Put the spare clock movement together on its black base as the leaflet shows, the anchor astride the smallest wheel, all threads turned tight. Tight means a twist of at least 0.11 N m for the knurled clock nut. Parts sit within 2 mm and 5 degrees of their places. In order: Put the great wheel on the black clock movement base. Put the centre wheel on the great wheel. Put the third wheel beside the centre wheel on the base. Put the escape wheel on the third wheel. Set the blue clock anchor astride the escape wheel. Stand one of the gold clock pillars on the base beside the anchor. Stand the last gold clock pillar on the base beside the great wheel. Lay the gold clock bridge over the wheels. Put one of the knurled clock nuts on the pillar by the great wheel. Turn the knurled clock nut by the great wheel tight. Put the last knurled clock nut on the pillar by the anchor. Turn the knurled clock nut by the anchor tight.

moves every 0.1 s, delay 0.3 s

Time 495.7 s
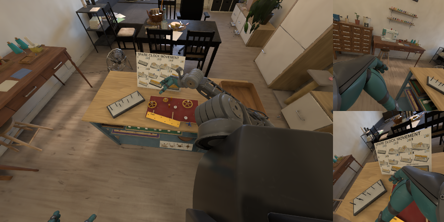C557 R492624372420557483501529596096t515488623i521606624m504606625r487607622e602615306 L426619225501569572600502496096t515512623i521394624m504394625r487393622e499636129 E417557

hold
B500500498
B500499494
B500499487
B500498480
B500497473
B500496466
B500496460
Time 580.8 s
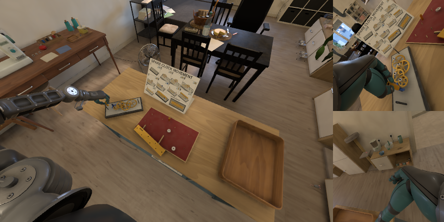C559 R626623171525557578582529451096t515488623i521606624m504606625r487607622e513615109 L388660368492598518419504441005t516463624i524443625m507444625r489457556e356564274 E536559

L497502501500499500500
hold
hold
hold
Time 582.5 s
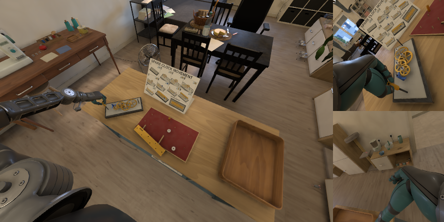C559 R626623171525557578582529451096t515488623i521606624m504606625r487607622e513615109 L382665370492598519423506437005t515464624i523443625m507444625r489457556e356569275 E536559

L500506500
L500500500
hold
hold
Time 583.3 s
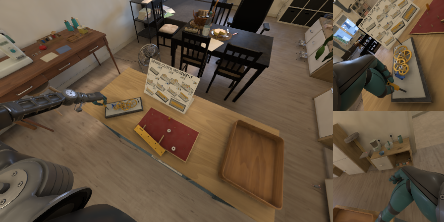C559 R626623171525557578582529451096t515488623i521606624m504606625r487607622e513615109 L382667370492598519423506437005t515464624i523443625m507444625r489457556e357570276 E536559

L500512500
L500518500
L500521500
L500520500
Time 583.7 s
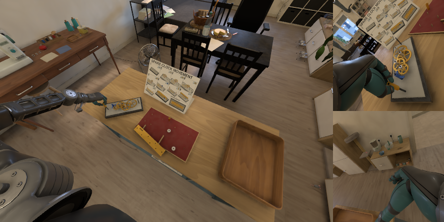C559 R626623171525557578582529451096t515488623i521606624m504606625r487607622e513615109 L381669370492598519423506437005t515464624i523443625m507444625r489457556e357570276 E536559

L500516500
L499509500
hold
hold
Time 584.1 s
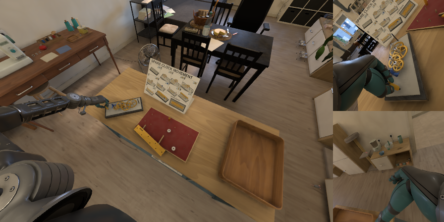C559 R626623171525557578582529451096t515488623i521606624m504606625r487607622e513615109 L382677370493598519423506437005t515464624i523443625m507444625r489457556e358575279 E536559

hold
Lt500496499i500502499m500503499
Lt500501500i500501500m500501500
Lt500502500i500498500m500498500
Lt500504500i500496500m500496500
L500500500t500509500i500490500m500489500r500501502
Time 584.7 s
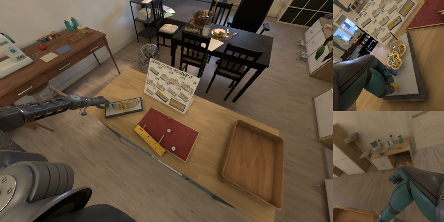C559 R626623171525557578582529451096t515488623i521606624m504606625r487607622e513615109 L382678370493598519423506437006t515464624i524443625m507443625r489457556e358576280 E536559

Li500490500m500490500r501502506
Li500494500m500494500r501503507
Lr500502506
Lr500500504
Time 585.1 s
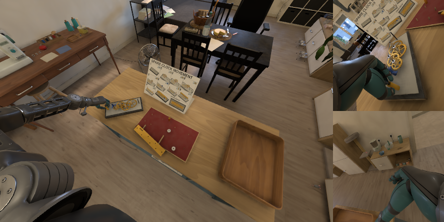C559 R626623171525557578582529451096t515488623i521606624m504606625r487607622e513615109 L381678370492598519423506436020t515471624i524436625m507436625r489458557e358576279 E536559

Lr500500503
L500499500
L500498500
L500493500
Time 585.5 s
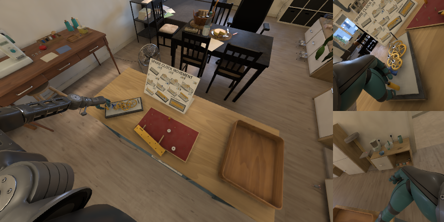C559 R626623171525557578582529451096t515488623i521606624m504606625r487607622e513615109 L381678370492598519423506437027t515474624i524432625m507432625r490460565e358576280 E536559

L500485500
L507477499500502500500
L518472496500504501500
L533476493501507501500
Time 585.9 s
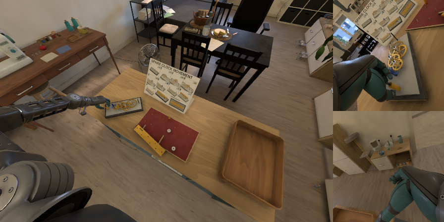C559 R626623171525557578582529451096t515488623i521606624m504606625r487607622e513615109 L382676370492598519423506437027t515474624i524432625m507432625r490460566e358575279 E536559

L547485491501510501500
L556494490501511501500
L559499489501511501500
L558500489501511501500
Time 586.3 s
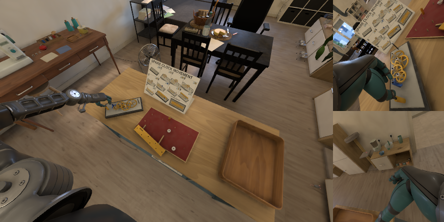C559 R626623171525557578582529451096t515488623i521606624m504606625r487607622e513615109 L391666368492598520418506442027t515474624i524432625m507432625r490460566e357569276 E536559

L557500489501511501500
L558500489501511501500
L559500489501511501500
L558500489501511501500
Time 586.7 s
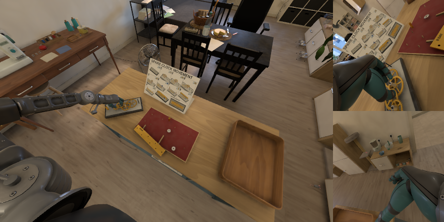C559 R626623171525557578582529451096t515488623i521606624m504606625r487607622e513615109 L414665364494597523410505456027t515474624i524432625m507432625r490460566e359566282 E536559

L558499489501511501500
L558499489502511501500
L558499490502511501500
L557500489502511501500
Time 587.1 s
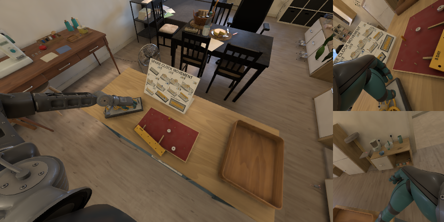C559 R626623171525557578582529451096t515488623i521606624m504606625r487607622e513615109 L438666360496597525404504471027t515474624i524432625m507432625r490460566e364567291 E536559

L557500490502511501500
L557500490502511501500
L558499490502511501500
L558500490502511501500
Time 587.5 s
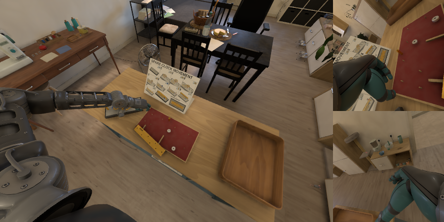C559 R626623171525557578582529451096t515488623i521606624m504606625r487607622e513615109 L462665356498596528401502486027t515474624i524432625m507432625r490460566e372573300 E536559

L557501490502511501500
L554507490502511500500
L548515491502511500500
L535522493501509500500
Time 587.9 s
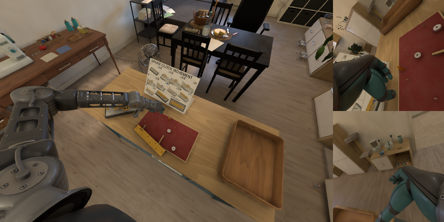C559 R626623171525557578582529451096t515488623i521606624m504606625r487607622e513615109 L486666352501595530400501502027t515474624i524432625m507432625r490460566e383582310 E536559

L519524495501507500500
L507519498501504500500
L501510499
hold
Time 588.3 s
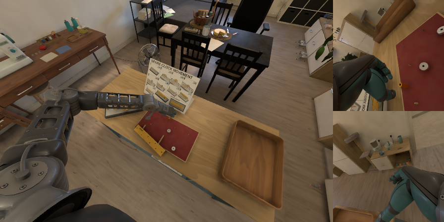C559 R626623171525557578582529451096t515488623i521606624m504606625r487607622e513615109 L504672349505595532401500516027t515474624i524432625m507432625r490460566e398590317 E536559

hold
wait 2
L500506501t500495500i500504500m500505500
L500512501e505501502
L500516500i500505500m500505500
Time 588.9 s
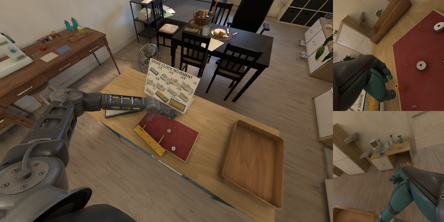C559 R626623171525557578582529451096t515488623i521606624m504606625r487607622e513615109 L505676349506594532402500518027t515474624i524432625m507432625r490460566e400593317 E536559

L501514500t500496500i500505500m500505500
L499513500t500496500i500505500m500505500
L500509500t500496500i500505500m500505500
Lt500496500i500505500m500505500
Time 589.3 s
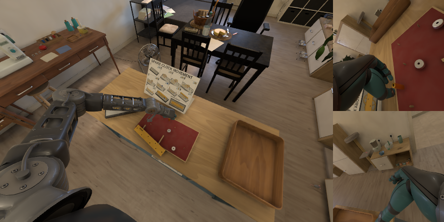C559 R626623171525557578582529451096t515488623i521606624m504606625r487607622e513615109 L505679349506594532402500518018t515470624i524436625m507437625r490460566e402593318 E536559

Lt500496500i500503500m500505500
Lt500501500i500499500m500506500
Lt500496499i499503499m499502499
Lt500491497i499505498m499502497r500499498
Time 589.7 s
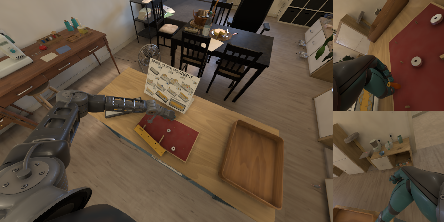C559 R626623171525557578582529451096t515488623i521606624m504606625r487607622e513615109 L505683349506594532402500518008t515466625i524442626m507443626r490460566e403595317 E536559

Li499504499m500500498r500500497
Li499504499m500502499r500500497
L500500500m500503499r500500497
Lt501493498i499506498r500500497
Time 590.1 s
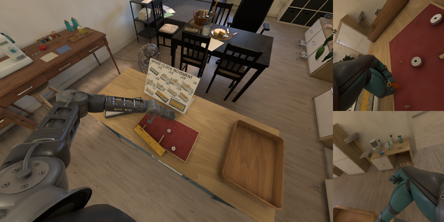C559 R626623171525557578582529451096t515488623i521606624m504606625r487607622e513615109 L505683349506594532402500518006t515466625i524443625m506446625r490460565e403595317 E536559

Lr500500497
Lm500504498r500499497
Lr500499497
L500499500t501492497
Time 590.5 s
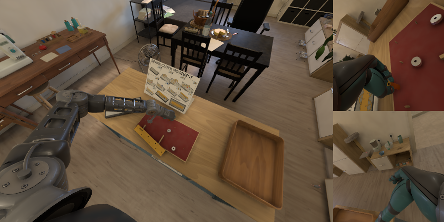C559 R626623171525557578582529451096t515488623i521606624m504606625r487607622e513615109 L505683349506594532402500518005t515464624i524442626m506445625r490460561e403595317 E536559

L500493500r500499498
L500485500t501491497
L499475501499498500500r500499499
L498467502499495500500i499506498r500499499
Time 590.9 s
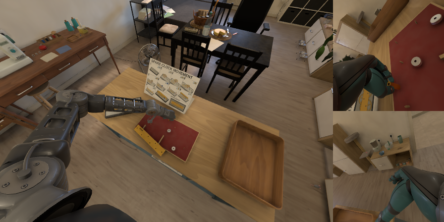C559 R626623171525557578582529451096t515488623i521606624m504606625r487607622e513615109 L505683349506594532402500518005t515464624i524443626m507445625r490459557e403595317 E536559

L491460507499491500500
L482458511498489500500
L470464519497487499500t501490497m499504498
L460476524497487499500i498506498
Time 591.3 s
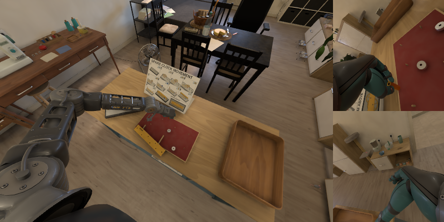C559 R626623171525557578582529451096t515488623i521606624m504606625r487607622e513615109 L504674349505595532401500515005t515464624i524443626m507445625r490457556e400592317 E536559

L453489527497487500500
L451497529498487500500
L450500530498486499500
L450500530498486499500
